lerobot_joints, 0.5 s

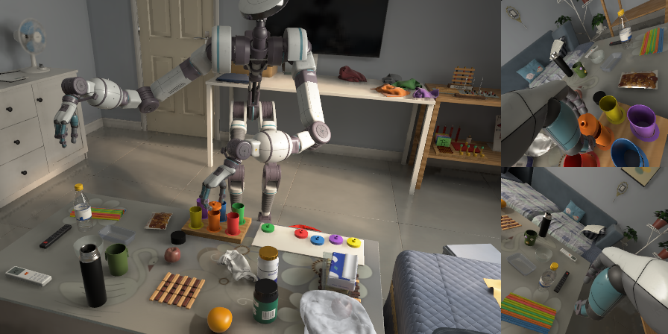R joints 19 51 47 89 60 -73 -16, 520 -852 354, 7 -1 -100, 96 -25 7, 27, tips 21 25 153, 22 90 154, 9 54 93. L joints 74 10 -64 85 33 -60 13, 710 -214 155, 0 -1 -100, -64 76 -1, 51, tips 22 -21 153, 30 -93 154, 6 -93 155. Torso joints 347. Camera 2145 -167 967, -91 7 -41, 6 100 3
{"right_j1.pos": 19.3, "right_j2.pos": 51.0, "right_j3.pos": 47.4, "right_j4.pos": 88.6, "right_j5.pos": 59.6, "right_j6.pos": -72.8, "right_j7.pos": -16.1, "right_grip.pos": 22, "right_thumb_x.pos": 21.3, "right_thumb_y.pos": 25.4, "right_thumb_z.pos": 153.3, "right_index_x.pos": 22.0, "right_index_y.pos": 90.4, "right_index_z.pos": 154.5, "right_middle_x.pos": 8.7, "right_middle_y.pos": 54.3, "right_middle_z.pos": 92.8, "left_j1.pos": 74.5, "left_j2.pos": 10.1, "left_j3.pos": -64.0, "left_j4.pos": 85.4, "left_j5.pos": 33.4, "left_j6.pos": -59.7, "left_j7.pos": 12.7, "left_grip.pos": 43, "left_thumb_x.pos": 21.7, "left_thumb_y.pos": -21.2, "left_thumb_z.pos": 153.1, "left_index_x.pos": 30.1, "left_index_y.pos": -92.9, "left_index_z.pos": 154.1, "left_middle_x.pos": 5.8, "left_middle_y.pos": -92.8, "left_middle_z.pos": 154.7, "t1.pos": 346.6}

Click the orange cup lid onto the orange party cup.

{"right_j1.pos": 19.3, "right_j2.pos": 51.0, "right_j3.pos": 47.4, "right_j4.pos": 88.6, "right_j5.pos": 59.6, "right_j6.pos": -72.8, "right_j7.pos": -16.1, "right_grip.pos": 22, "right_thumb_x.pos": 21.5, "right_thumb_y.pos": 25.7, "right_thumb_z.pos": 153.0, "right_index_x.pos": 21.8, "right_index_y.pos": 90.0, "right_index_z.pos": 154.4, "right_middle_x.pos": 8.6, "right_middle_y.pos": 53.6, "right_middle_z.pos": 92.4, "left_j1.pos": 73.1, "left_j2.pos": 9.5, "left_j3.pos": -64.5, "left_j4.pos": 82.7, "left_j5.pos": 32.5, "left_j6.pos": -56.9, "left_j7.pos": 11.7, "left_grip.pos": 30, "left_thumb_x.pos": 21.7, "left_thumb_y.pos": -29.7, "left_thumb_z.pos": 152.3, "left_index_x.pos": 30.0, "left_index_y.pos": -88.2, "left_index_z.pos": 153.6, "left_middle_x.pos": 6.0, "left_middle_y.pos": -89.6, "left_middle_z.pos": 153.2, "t1.pos": 346.5}
